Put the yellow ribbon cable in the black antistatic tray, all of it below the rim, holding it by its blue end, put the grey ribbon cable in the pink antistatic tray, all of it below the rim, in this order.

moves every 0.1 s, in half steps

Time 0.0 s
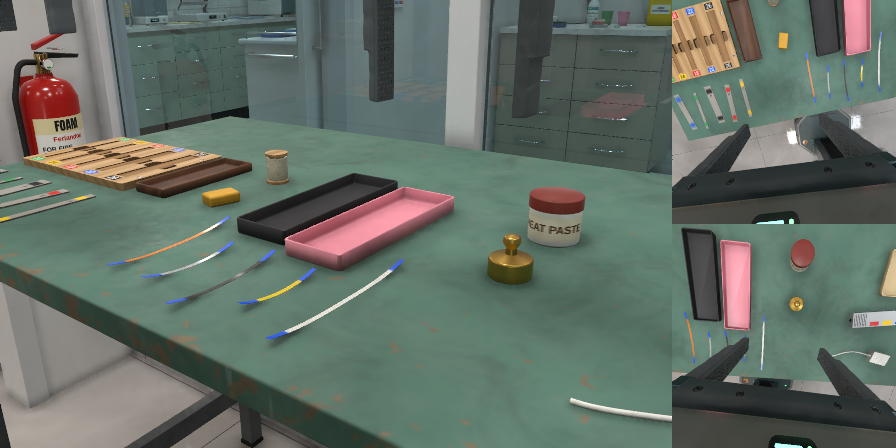C520 R524523384500600500574500433128e555466305 L421508426500600500574500433128e338421414

R501498497500500500460 L501498497
R489502496
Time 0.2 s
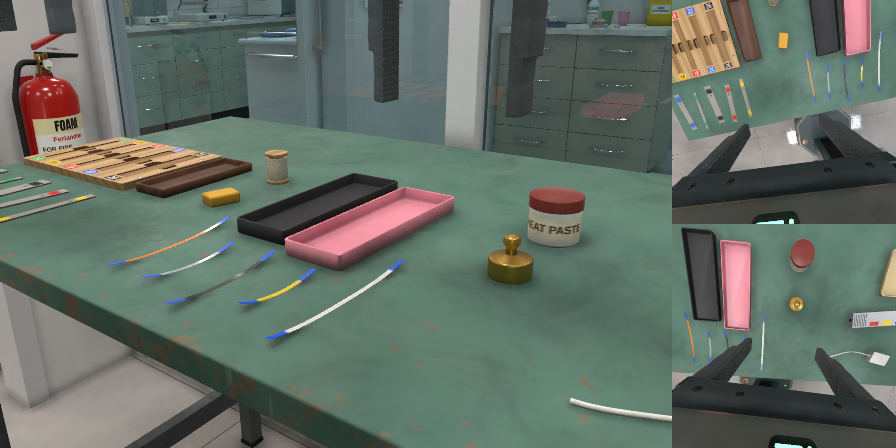C520 R524523384500600500574500433118e555466305 L421508426500600500574500433128e338421414

R474510496
R447520495 L498498496
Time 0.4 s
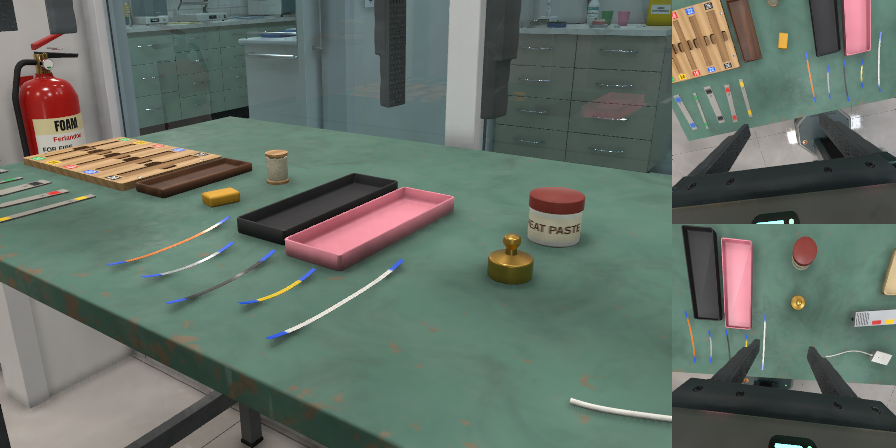C520 R522524384500600500574500433088e555466306 L421508426500600500574500433128e338421414

R425532493 L498498496
R405542491
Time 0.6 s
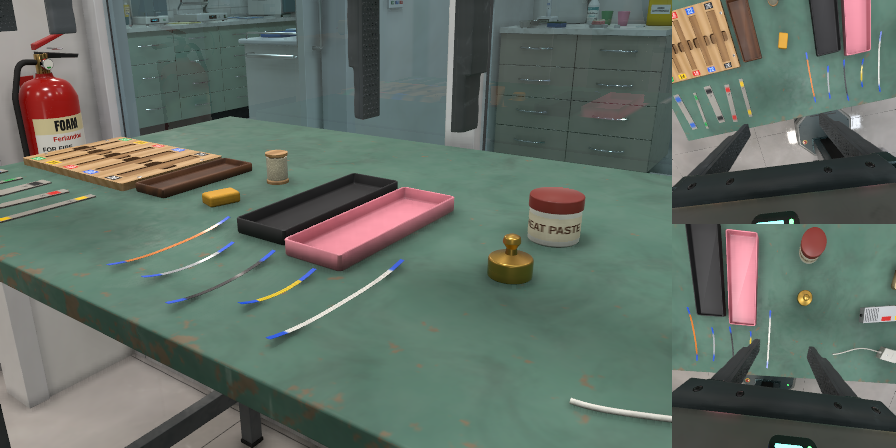C520 R515527383500600500574500433088e554467308 L421508426500600500574500433128e338422414

R396548491500500500460
R393554490
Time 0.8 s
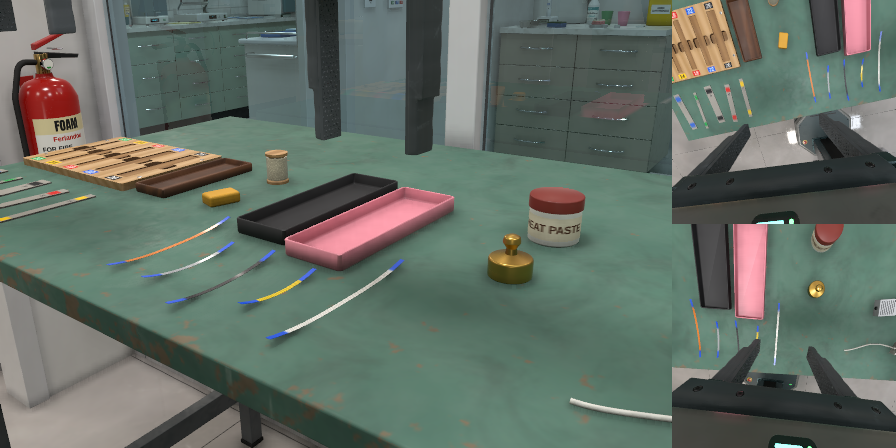C520 R506532383501600500574499433071e553469311 L421508426500600500574500433128e338422414

R395558489
R398564490
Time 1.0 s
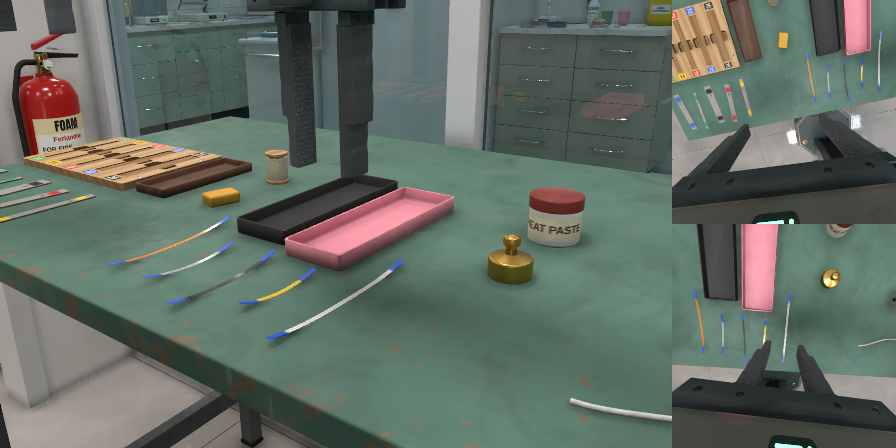C520 R497537382501600500574499433048e550471315 L421508426500600500574500433128e338422414

R405568491
R416568493
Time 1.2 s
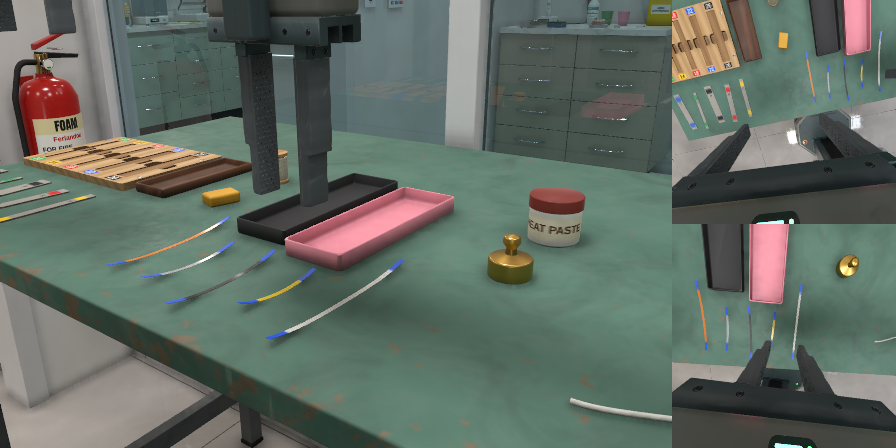C520 R489543382501600500574499433048e548474320 L421508426500600500574500433128e338421414

R431566493501498502476
R451556493e480530528
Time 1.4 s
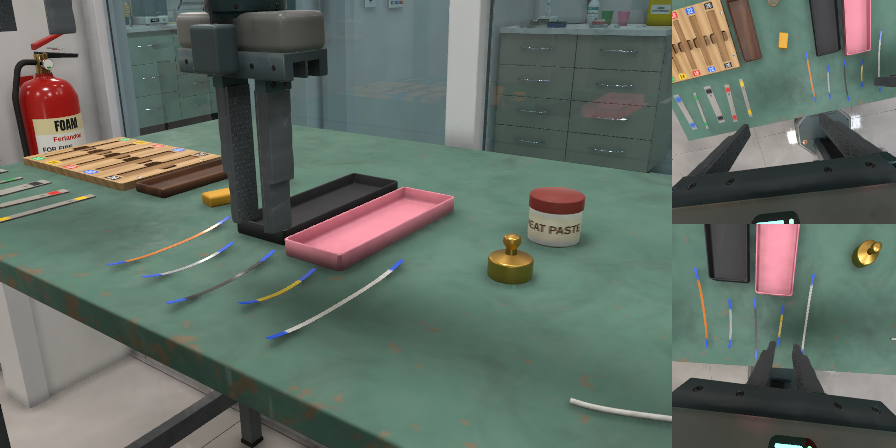C520 R483549381500600500575499433024e545478323 L421508426500600500574500433128e338421414

R467542495
R481526495
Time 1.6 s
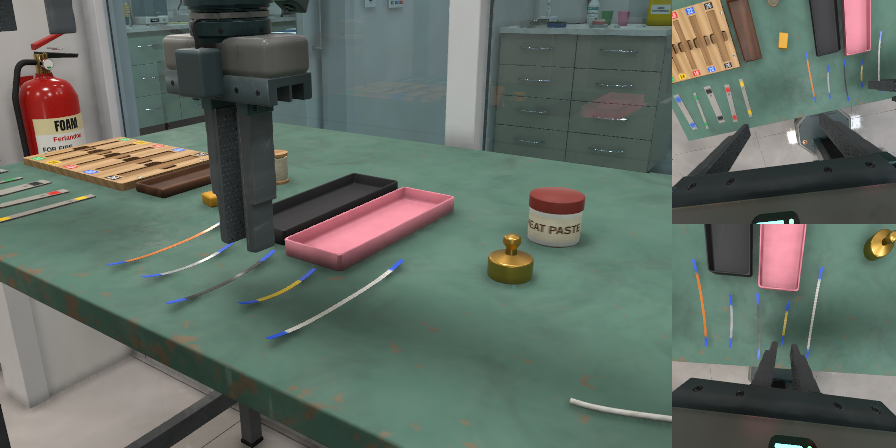C520 R480552381500600500575500434024e544479325 L421508426500600500574500433128e339421414

hold
hold
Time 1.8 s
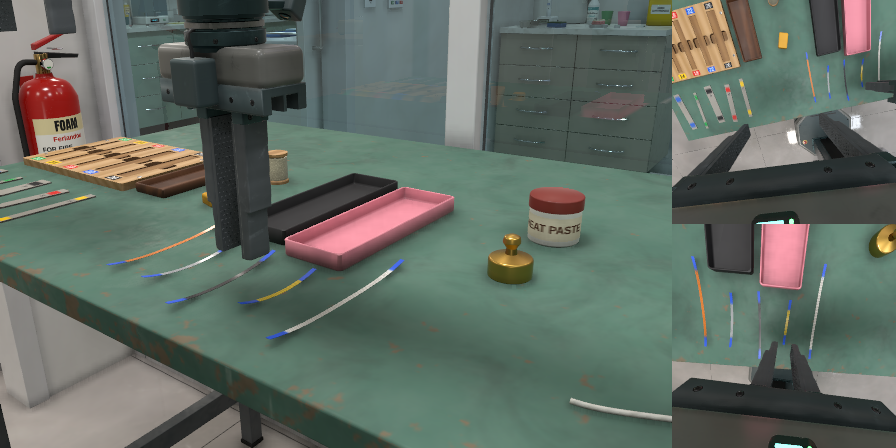C520 R479554381500600500575500434024e544480326 L421508426500600500574500433128e339421414

hold
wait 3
R502496495
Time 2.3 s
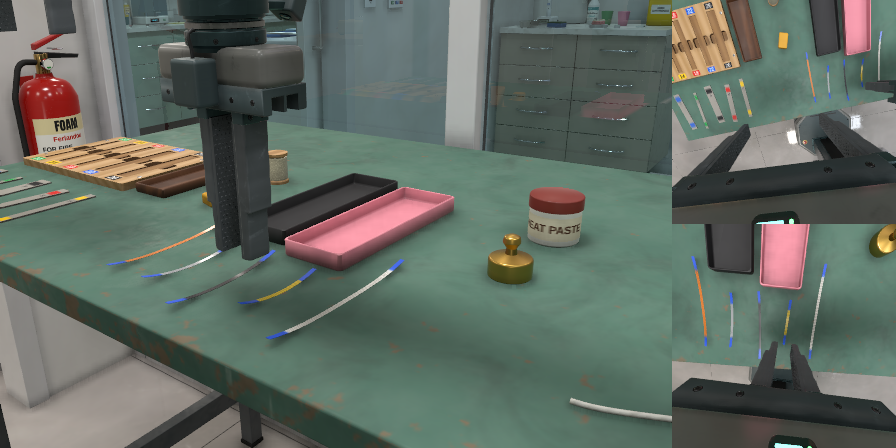C520 R479554381500600500575500434024e544481326 L421508426500600500574500433128e339421414

hold
hold
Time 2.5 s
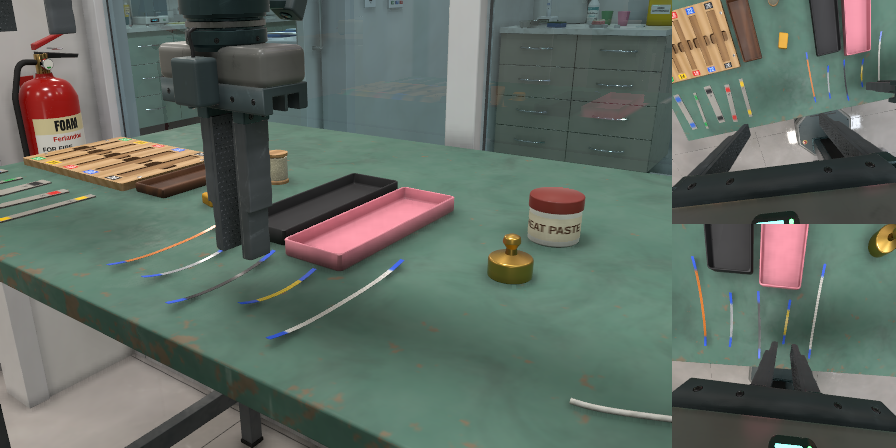C520 R480553381500600500575500434024e544480325 L421508426500600500574500433128e339421414

hold
R498502496
R498520496
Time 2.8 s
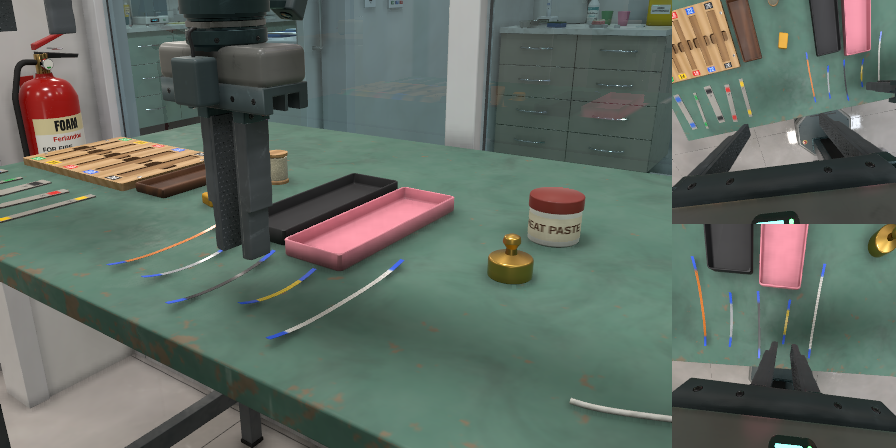C520 R480553381500600500575500434024e544480325 L421508426500600500574500433128e339421414

R498540496
R501556497
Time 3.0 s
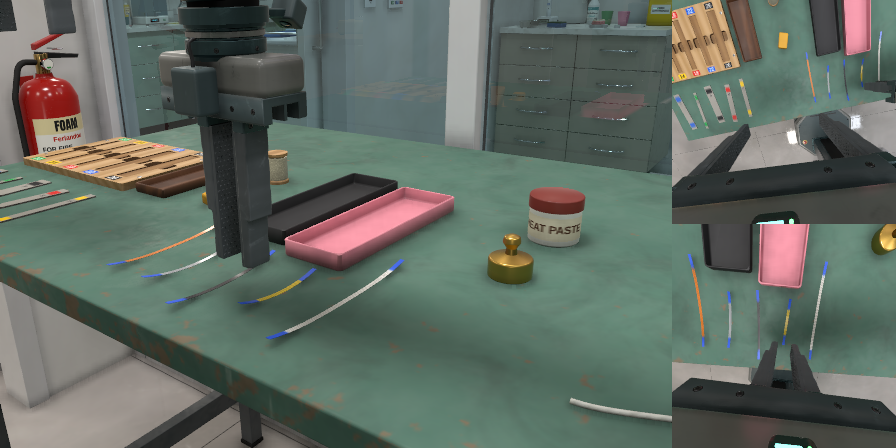C520 R479555381500600500575500434024e544482326 L421508426500600500574500433128e339421414

R501560497502502499500
R501550497
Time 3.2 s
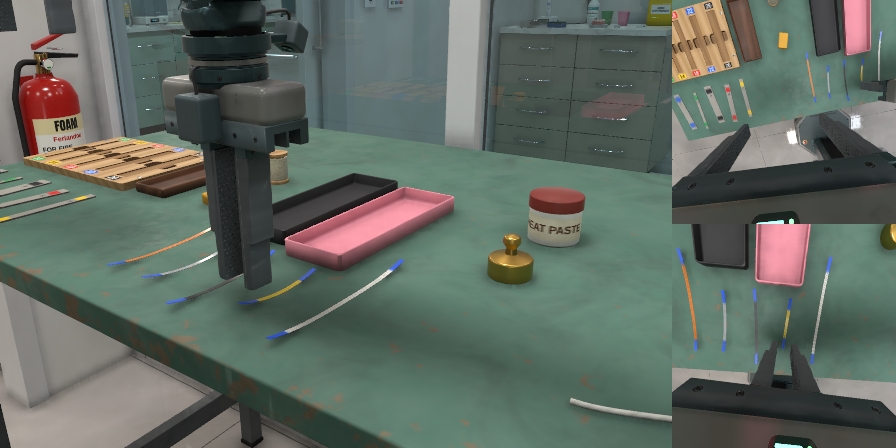C520 R480562381500600500575500433024e544486326 L421508426500600500574500433128e339421414

R500538496
R500522496
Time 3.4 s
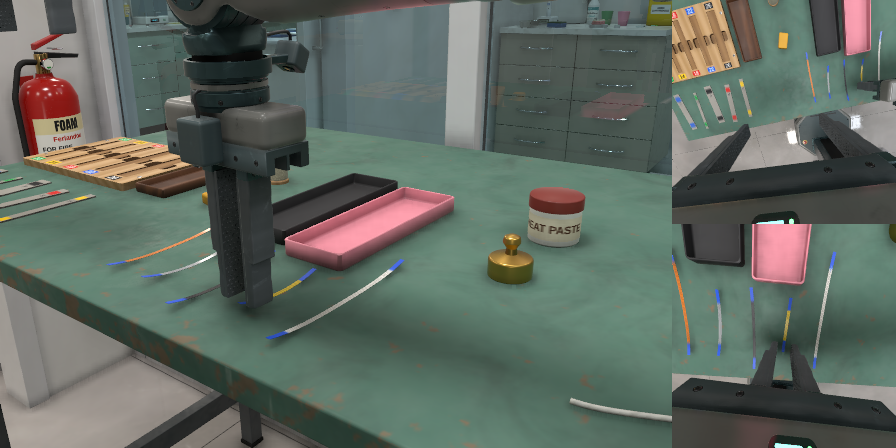C520 R480565381500600500574500433024e544488326 L421508426500600500574500433128e339421414

hold
R499500498
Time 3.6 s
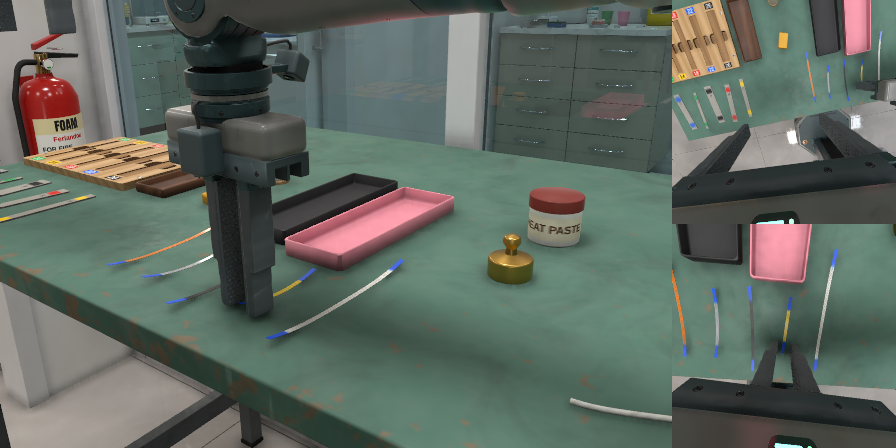C520 R480567380500600500574500433024e544489326 L421508426500600500574500433128e339421414

hold
hold
R501498497500500500484
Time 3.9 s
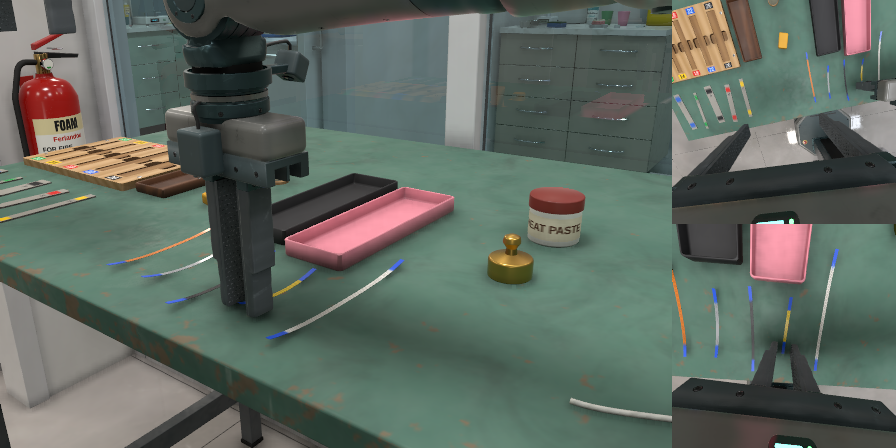C520 R480567381500600500574500433024e544489326 L421508426500600500574500433128e339421414

hold
hold
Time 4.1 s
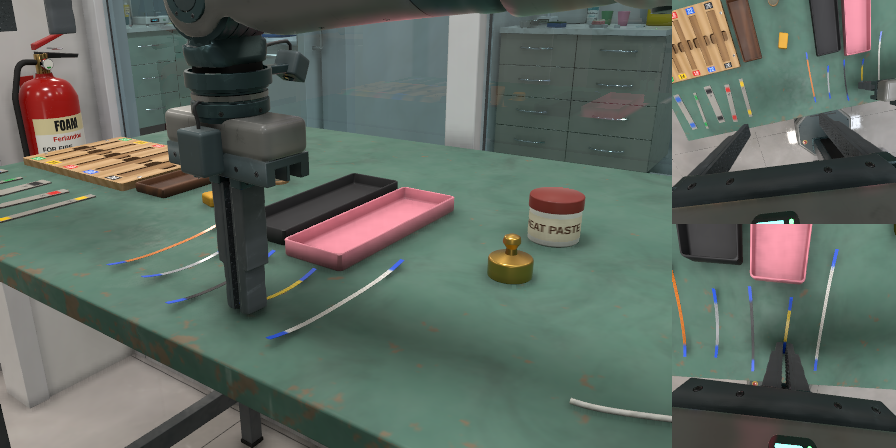C520 R480567381500600500574500433007e544489326 L421508426500600500574500433128e339421414

hold
R499498498
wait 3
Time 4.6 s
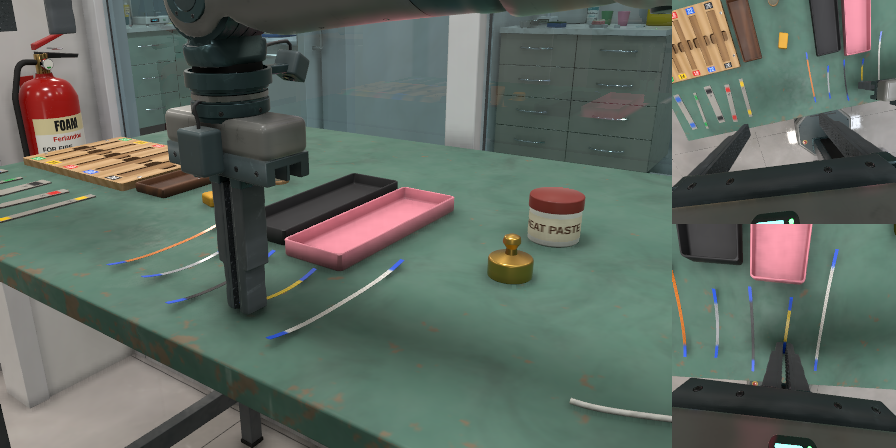C520 R480567381500600500574500433007e544489326 L421508426500600500574500433128e339421414

R501486497
R500472500
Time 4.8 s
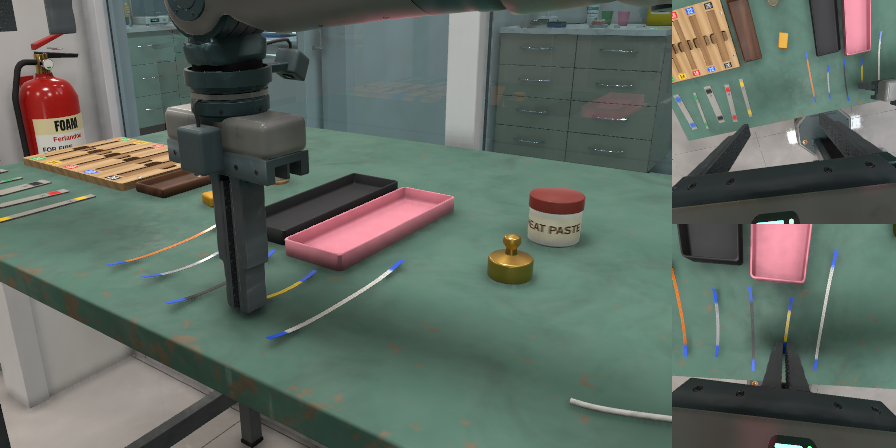C520 R480566381500600500574500433007e544489326 L421508426500600500574500433128e339421414

R502452504
R502440510
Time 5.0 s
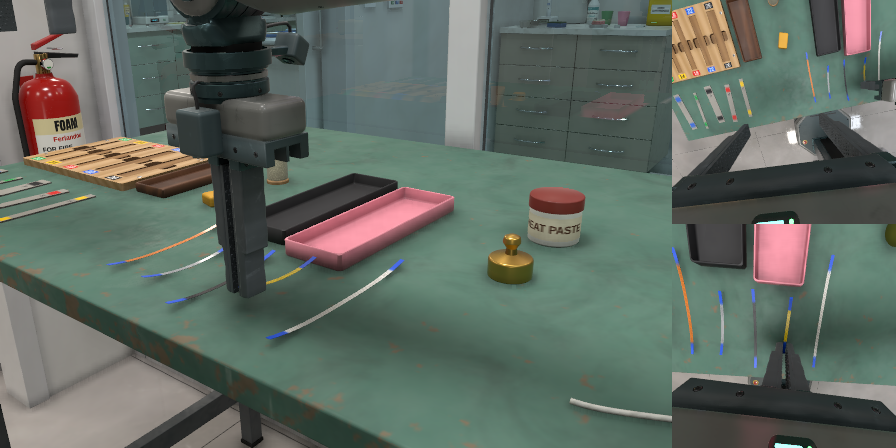C520 R480562381500600500574500433007e544487326 L421508426500600500574500433128e339421414

R502442514
R501452517
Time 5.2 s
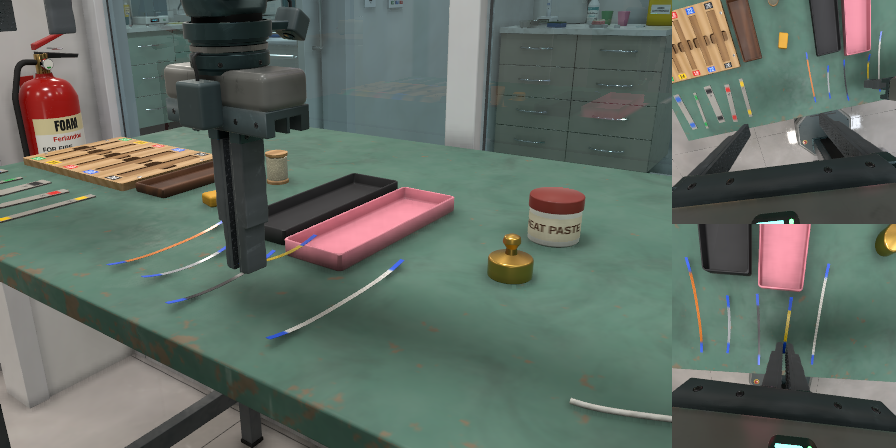C520 R480557383500600500574500433007e543484326 L421508426500600500574500433128e339421414

R501470513
hold
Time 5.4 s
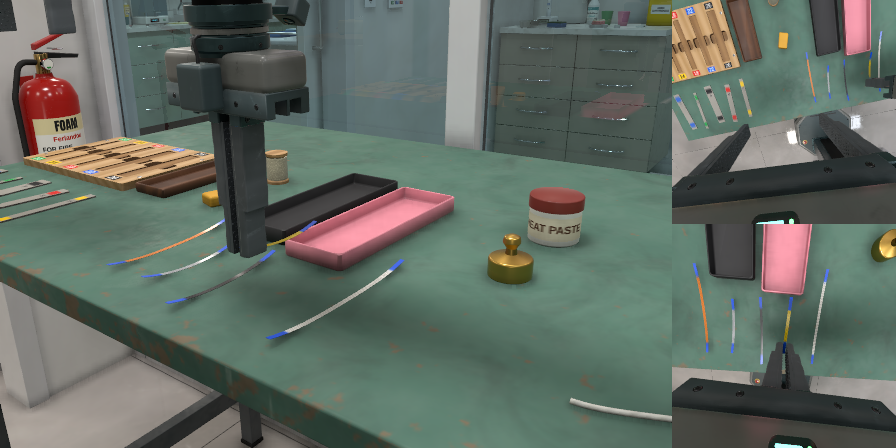C520 R480555384500600500574500433007e543482327 L421508426500600500574500433128e339421414

hold
hold
R501496517500498500500
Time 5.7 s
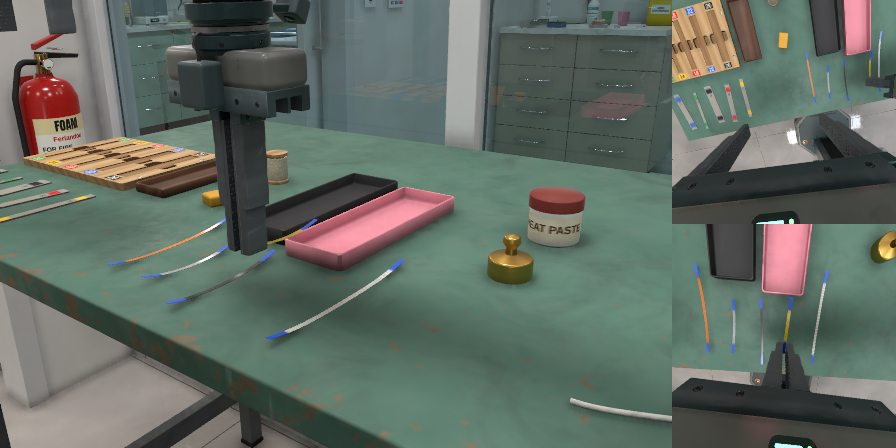C520 R480554384500600500574500433007e543482327 L421508426500600500574500433128e339421414

R503496542500496500500
R505494576500494500500
